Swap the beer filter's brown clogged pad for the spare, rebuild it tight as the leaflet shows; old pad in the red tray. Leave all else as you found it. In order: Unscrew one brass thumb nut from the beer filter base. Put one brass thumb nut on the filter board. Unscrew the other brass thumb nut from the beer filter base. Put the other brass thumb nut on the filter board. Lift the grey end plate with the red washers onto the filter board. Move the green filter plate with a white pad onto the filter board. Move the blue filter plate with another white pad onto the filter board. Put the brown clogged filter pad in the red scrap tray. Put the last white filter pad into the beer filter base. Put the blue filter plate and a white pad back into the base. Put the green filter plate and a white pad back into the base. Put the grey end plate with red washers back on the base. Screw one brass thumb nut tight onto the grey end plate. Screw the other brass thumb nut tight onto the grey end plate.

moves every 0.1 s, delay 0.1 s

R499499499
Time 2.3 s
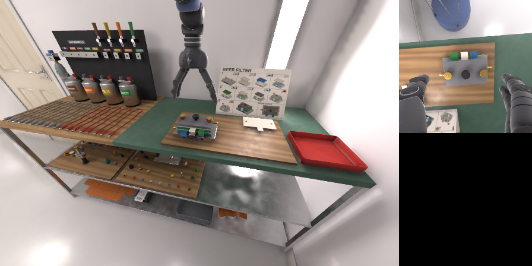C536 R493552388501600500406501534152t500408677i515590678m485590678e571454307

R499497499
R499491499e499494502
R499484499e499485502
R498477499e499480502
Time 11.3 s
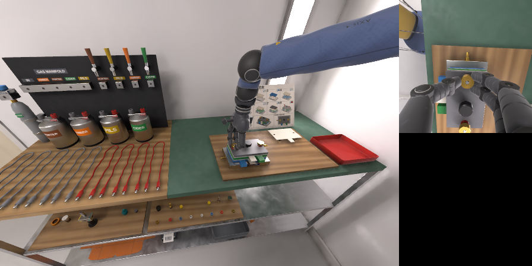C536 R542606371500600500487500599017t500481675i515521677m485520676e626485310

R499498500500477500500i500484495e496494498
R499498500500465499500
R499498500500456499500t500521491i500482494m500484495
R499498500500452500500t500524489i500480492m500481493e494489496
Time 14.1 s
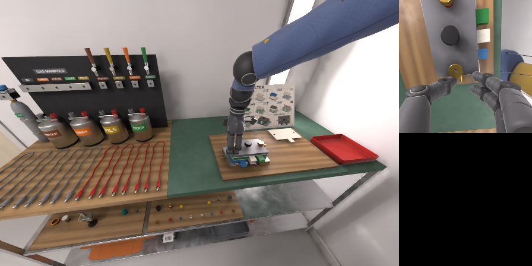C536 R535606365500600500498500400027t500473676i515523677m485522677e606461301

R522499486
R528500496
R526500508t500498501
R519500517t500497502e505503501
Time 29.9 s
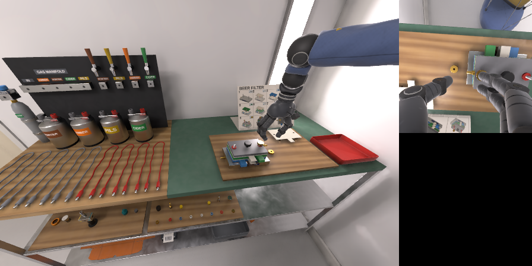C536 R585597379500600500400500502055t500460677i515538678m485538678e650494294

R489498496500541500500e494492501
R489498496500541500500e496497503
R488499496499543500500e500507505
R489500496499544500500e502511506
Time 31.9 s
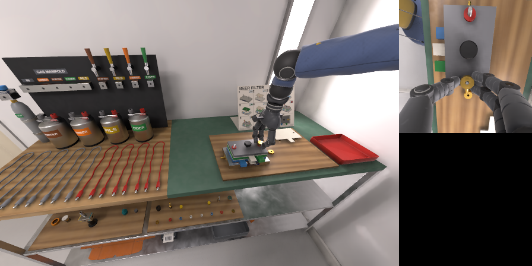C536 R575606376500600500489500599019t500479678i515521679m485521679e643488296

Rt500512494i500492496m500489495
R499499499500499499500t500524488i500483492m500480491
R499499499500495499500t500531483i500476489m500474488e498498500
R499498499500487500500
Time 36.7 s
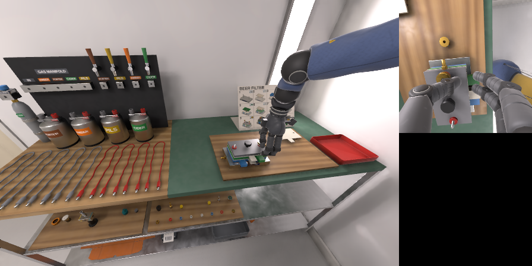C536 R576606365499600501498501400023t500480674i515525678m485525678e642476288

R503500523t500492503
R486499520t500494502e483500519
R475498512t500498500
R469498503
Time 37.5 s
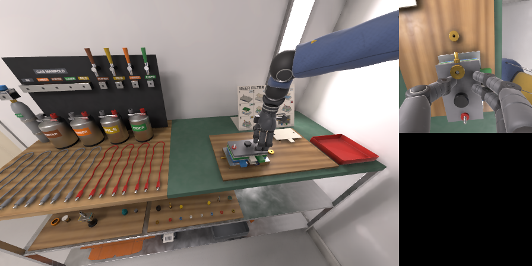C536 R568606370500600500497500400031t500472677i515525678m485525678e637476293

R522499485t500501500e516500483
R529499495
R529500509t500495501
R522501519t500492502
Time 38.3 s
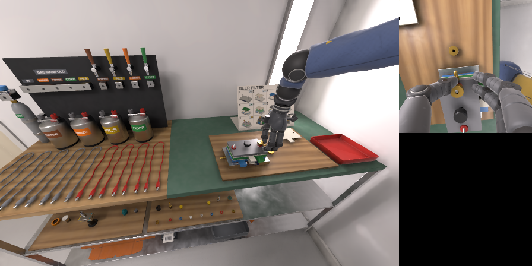C536 R577606374499600500497500400033t500469677i515525678m485525678e638477293

R472497491t500505499e490497507
R476498483t500506499
R486499486t500507499
hold
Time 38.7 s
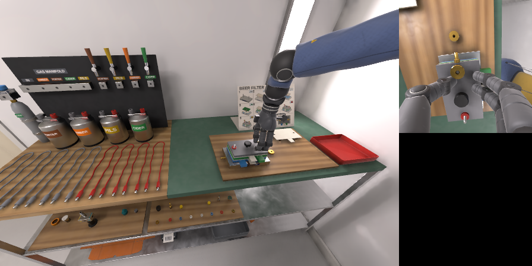C536 R568606371500600500497500400030t500472677i515525678m485525678e635476294

Rt500501500
Rt500499500
R500498498
R507498490
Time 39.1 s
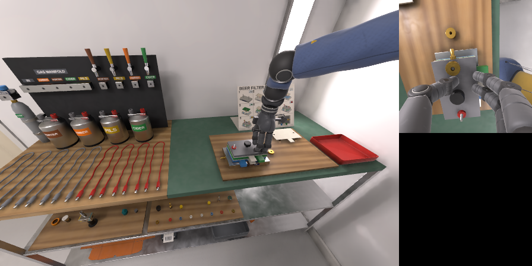C536 R567606370500600500497500400029t500474677i515525678m485525678e635476294

R515499482
R522499485
R529499495e514502486
R528500509t500495502
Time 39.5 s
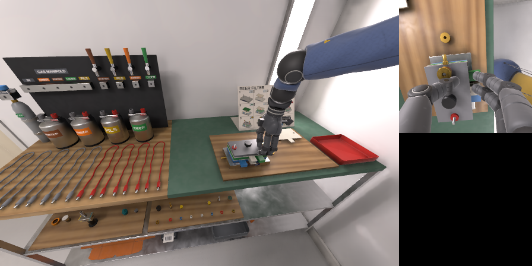C536 R574605365499600500498500400024t500478675i515525678m485525678e643476287

R521501519t500492502
R503500523t500491502
R486499522
R474498513t500499500
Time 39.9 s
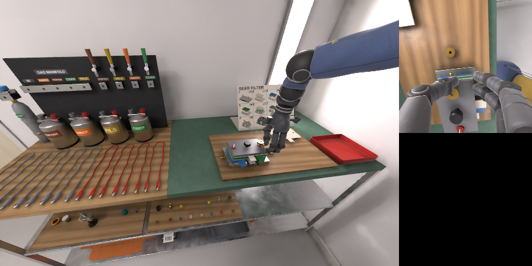C536 R580606371499600500497500400030t500472677i515525678m485525678e641477289

R470498503t500502500e485499514
R471497491
R478498482t500506499
R495499477t500507499
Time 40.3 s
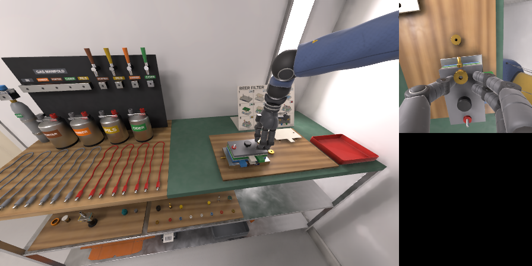C536 R570606373500600500497500400035t500468678i515525678m485525678e635476294

R511499478t500505499
R522499485
R527499495e514502486
R527499509t500496501
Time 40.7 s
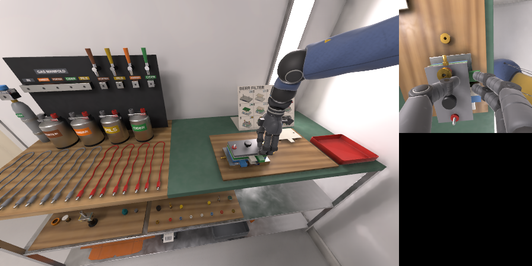C536 R574605365500600500497500400024t500479675i515525678m485525678e642476287

R521499518t500494502
R503500523t500492502
R486499521t500494501
R475498513t500498500
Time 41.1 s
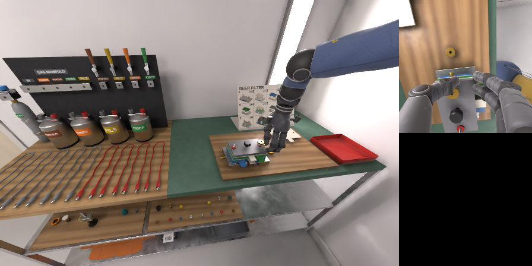C536 R580606371499600500497500400028t500475677i515525678m485525678e641477289

R469498503e484499515
R470498491
R477498481t500506499
R495498477t500506499
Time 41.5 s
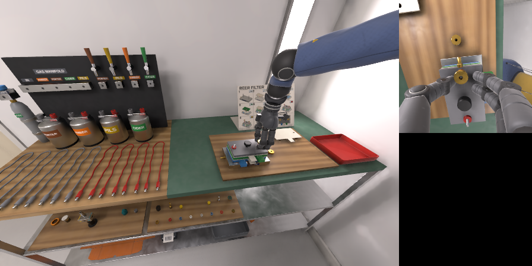C536 R570605373500600500497500400034t500469677i515525678m485525678e636476294

R512499479
R522499486t500501500
R527500496t500498501e514502487
R526500509t500494502
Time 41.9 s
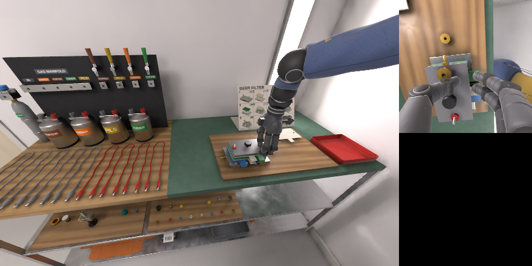C536 R574605365500600501497501400023t500479675i515525678m485525678e643476288

R520500518t500491502
R503500523t500490502
R486499521t500493501
R475498513t500499500
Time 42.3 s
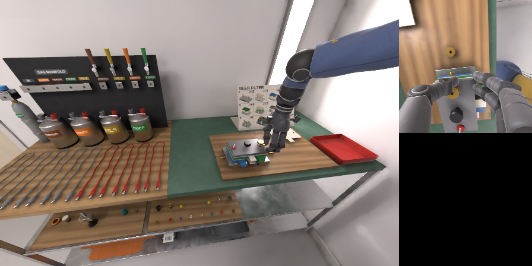C536 R580606372499600500497500400030t500472677i515525678m485525678e642477289

R471498502
R473498491t500505499e490497507
R479498482t500506499
R494498478t500506499
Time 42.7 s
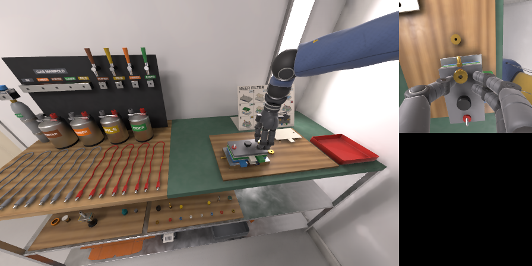C536 R570605373500600500497500400034t500468677i515525678m485525678e636476294

R511499478
R522499485t500501500
R528500496
R527500509t500494502
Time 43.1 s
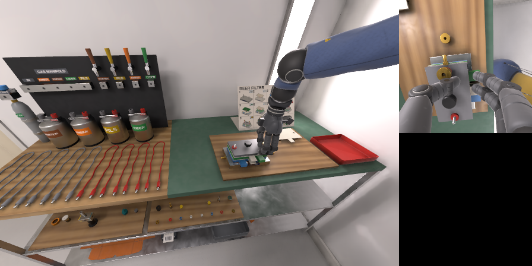C536 R574605365500600501497501400024t500479675i515525678m485525678e643477288

R520500518t500492502e500503503
R503500523t500491503
R486499521t500496501
R477498513t500499500
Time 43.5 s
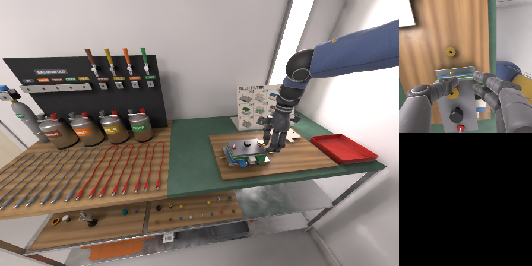C536 R580605373499600500497500400031t500471677i515525678m485525678e640477291

R476498506t500503499
R488497505
R502496506t500505499
R505497505t500504499
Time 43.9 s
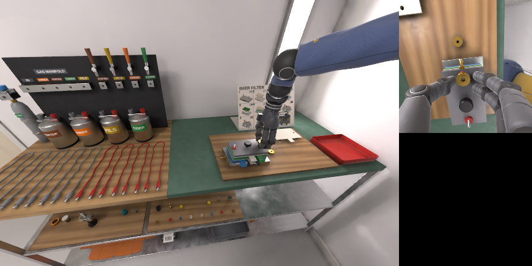C536 R574605376500600500497500400031t500471677i515525678m485525678e637477294

Rt500501500
hold
hold
hold
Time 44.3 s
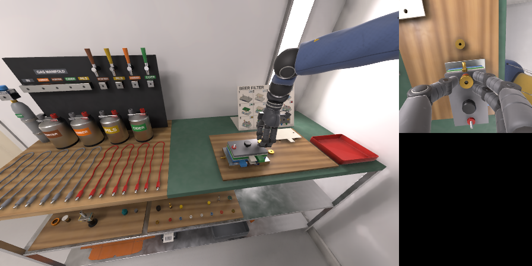C536 R575605378499600500497500400029t500473677i515525678m485525678e637478295

hold
R499499499500499500500t500509500i500491500m500491500
R499499499500497500500t500503499i500498499m500498499
R498499499500490500500t500510496i500492497m500492497e496497501
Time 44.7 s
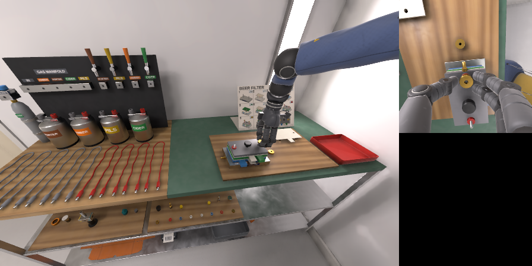C536 R575605377499600500497500400026t500475677i515523678m485524678e637478294

R498499499500481500500t500518492i500487495m500488495
R497498499500468500500t500523490i500483494m500483494
R497498499500457500500e490490499
R497498498501452500500i500484494
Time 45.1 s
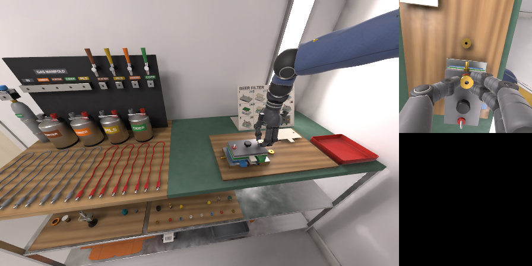C536 R574605377500600499533500406017t500479675i515519677m485519677e633474294

R497498498501450500500
R498498498501450500500e488487498
R498498498500450500500
R498497498500457500500
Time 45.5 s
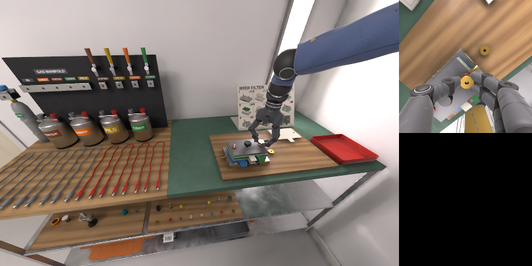C536 R574605377500600500584500445017t500480675i515519677m485519677e629469293

R498497499500471500500e503504501
R498496499500485500500e511511502
hold
R498498499500499500500
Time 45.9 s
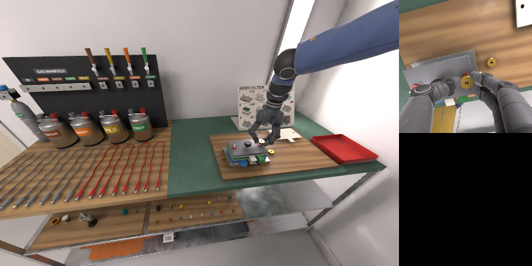C536 R574604377500600500599500488017t500480675i515519677m485519677e628468292

hold
hold
R499496500e505506502
R499493500e509508501
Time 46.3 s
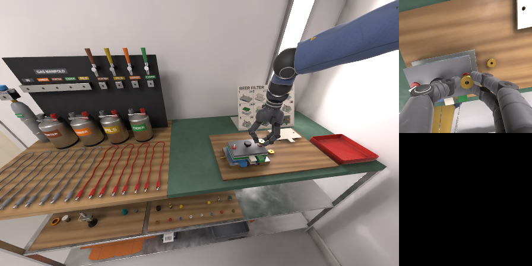C536 R574604377500600500599500489017t500480675i515520677m485519677e629468293

R499487499e511509499
R500483498500501500500e509504496
R507483495500508500500e509500491
R516485490500517500500
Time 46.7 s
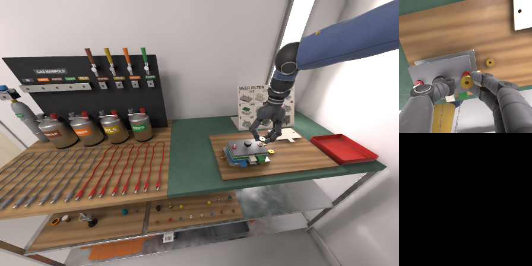C536 R575599376500600500599500487017t500480675i515519677m485519677e633470290

R527492483500527500500
R536500478500535500500
R539507477499540500500e534516476
R536513478499542499500e530518481
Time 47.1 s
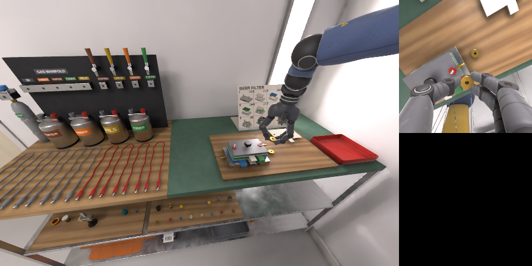C536 R586596371499600500588501453017t500480675i515519677m485519677e643472282

R523526485499541499500e525525494
R512539491499541499500e521531506
R506545496499538499500e516533512
R504542497500532499500
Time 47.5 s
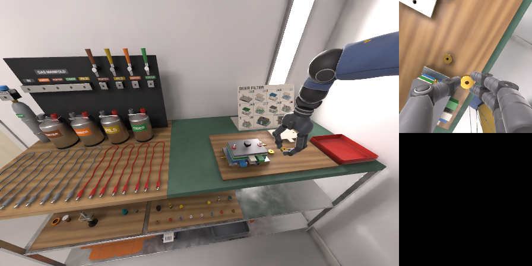C536 R597608364499600500545500411017t500480675i515519677m485519677e654482279

R502534497500520500500e515533509
R500524497501509500500e516534507
R499516498e510525506
R499510499
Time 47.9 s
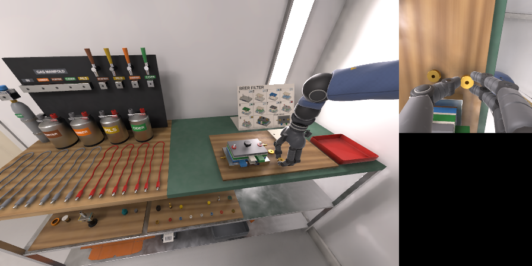C536 R598623363499600500514500401017t500480675i515519677m485519677e660496282

R499504500
R499500500
hold
Rt500520492i500483494m500484494
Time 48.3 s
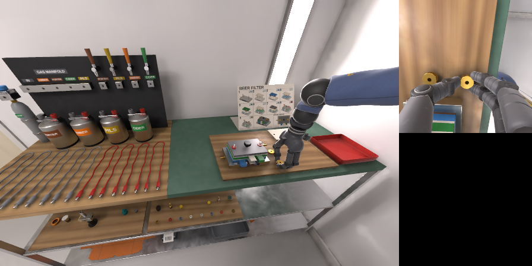C536 R598626363500600500514500401017t500480675i515519677m485519677e661498283

Rt500515494i500487495m500488495
Rt500505499i500496499m500496499
R499498499t500499500i500501500m500501500
R499497499t500498500i500502500m500502500
R499495500t500497500i500503500m500503500
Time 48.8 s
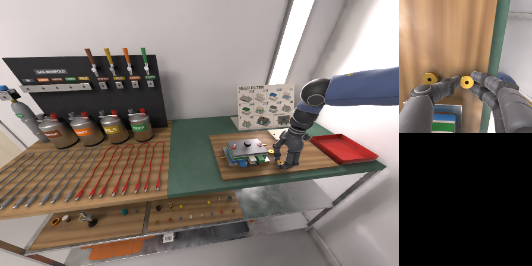C536 R599626363500600500514500401019t500479676i515521677m485520677e661498283

R498484500t500497500i500504500m500504500
R498471499t500487500i500513500m500513500
R498459499t500483500i500517500m500517500
R498452500499501500500e494477488
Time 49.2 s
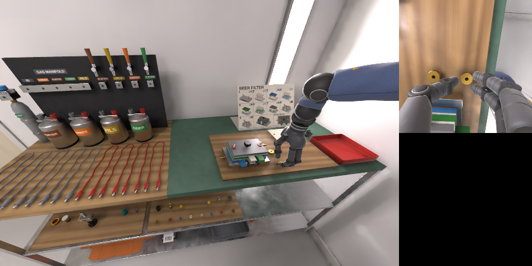C536 R598620363500600501514501401031t500472676i515527678m485526677e661495281

R495450501499508500500t500493500m500508500e491476491
R490454502499517500500m500503501e491481495
R485471503499530500500e492492503
R481487504499540500500e493501511
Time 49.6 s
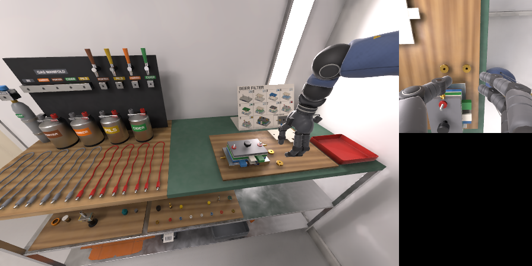C536 R596599364499600500496500400058t500459676i515540678m485540678e657485277

R479496506499545499500i500500501e494506516
R478498505500545499500e494507517
R478499505500545500500e495508515
R478498505500546500500e495508515
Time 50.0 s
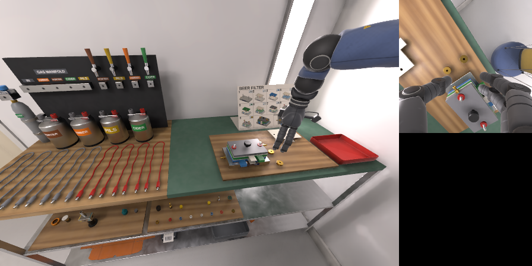C536 R588597366500600500436500423059t500459676i515540678m485540678e654487283

R478499505500546500500e494509516
R478499505500545500500e494509516
R479499504499545500500e494509515
R478499504500545501500e494509515
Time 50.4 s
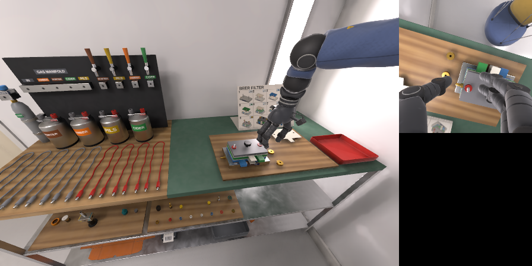C536 R579597369500600500402500481059t500459676i515540678m485540678e650489290

R478499505500545500500e493509516
R478498505500546500500e492508516
R478500505500546500500e492509516
R479499505500543500500e488498512
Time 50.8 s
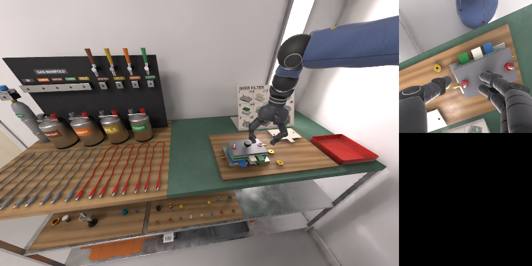C536 R571597371500600500408500539059t500459676i515540678m485540678e647491295

R480499504500542500500e485492509
R480498504500541500500e483487507
R480498504500542500500e484489507
R482500504500537501500e488494507
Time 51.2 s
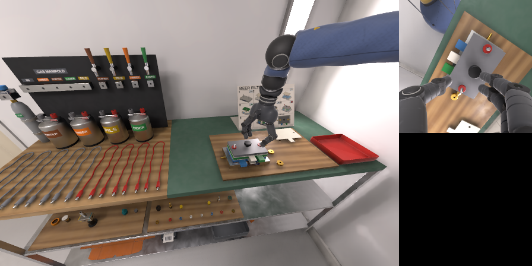C536 R563597373501600500449501586059t500459676i515540678m485540678e640488300

R488507502500524501500e491496505
R494509501500512500500e493494502
R497505500e497497500
Re501501499
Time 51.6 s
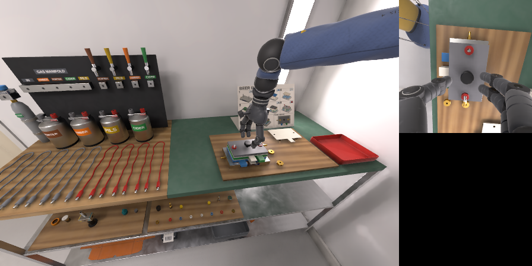C536 R558600374500600499486501599059t500459676i515540678m485540678e635484302

hold
hold
R499506500t500506501i500493500m500493500
R498512501500499500500t500511501i500487500m500488500
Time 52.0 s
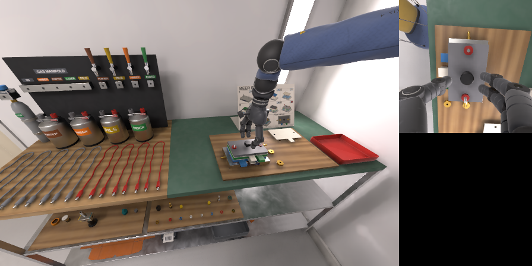C536 R558600374500600500486500599059t500459676i515540678m485540678e635484302

R498513500t500512501i500487500m500487500
R499508500t500513500i500487500m500487500
R499504499t500513500i500487500m500487500
Rt500513500i500487500m500487500
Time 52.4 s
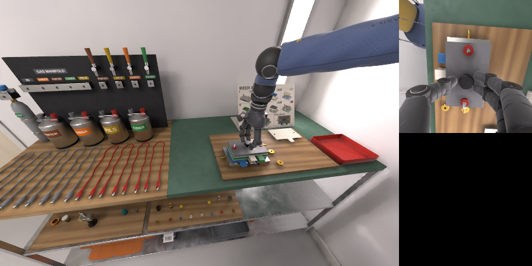C536 R558605374500600499485501599031t500472677i515526679m485526678e635487303

R499499499t500505498i500497498m500498499
Rt500513493i500490494m500491495
Rt500522489i500483492m500484492
Rt500523489i500481492m500483492
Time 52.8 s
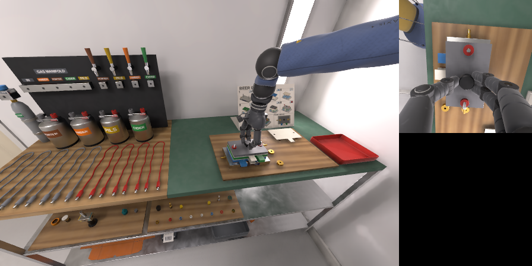C536 R558605374500600500485500599024t500476677i515523679m485522679e635487304

Rt500524490i500480493m500482493
R498495499t500521491i500482494m500484494
R498490499t500516494i500486496m500488496
R499482500t500518493i500485495m500487496e499490494
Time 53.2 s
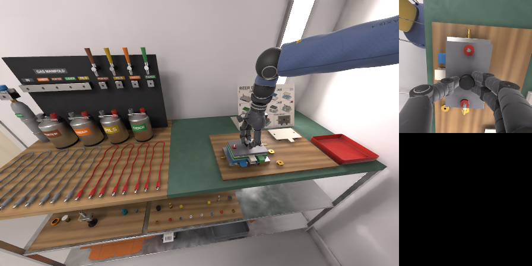C536 R558605374500600500485500599022t500477676i515523678m485522678e635487303

R499475500t500520492i500483494m500485495e498486492
R498470499t500522491i500481493m500482494e498486491
R497470500t500523490i500480492m500481493e497488493
R494476509e491491500
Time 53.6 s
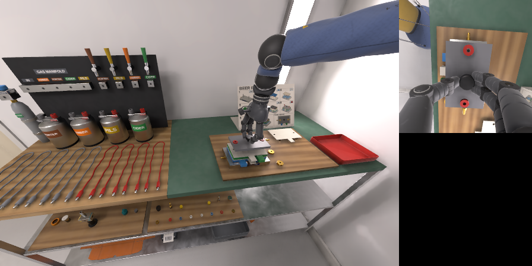C536 R558595374500600500485500599022t500477676i515523678m485522678e635482300

R489484519m500482493e484495510
R482494531e475501521
R477500540e469505528
R475504543e465508531
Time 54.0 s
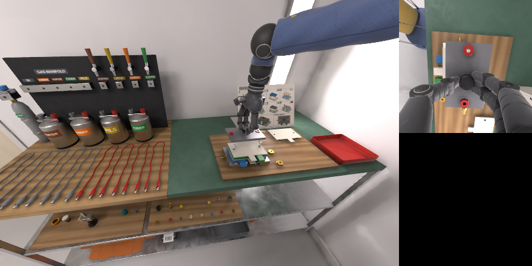C536 R553590384500600499485501599022t500477676i515522678m485522678e627479304

R476504544e465508530
R476506542e465511529
R478511538e467515528
R484525528e479521524
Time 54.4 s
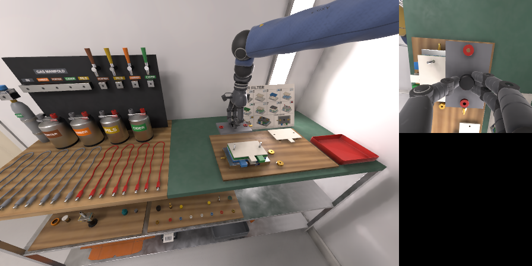C536 R543594402500600498485502599022t500477676i515522678m485522678e612482317

R491538516e492526520
R496546507502501500500e501530517
R497544503e503529515
R498535501e503524512
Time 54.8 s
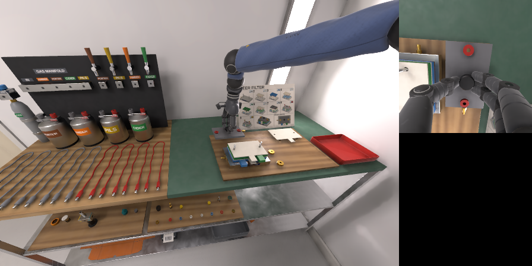C536 R540610409500600499486501599022t500477676i515522678m485522678e606492325

R498525500e502517508
R499517498
R499510498
R500504499
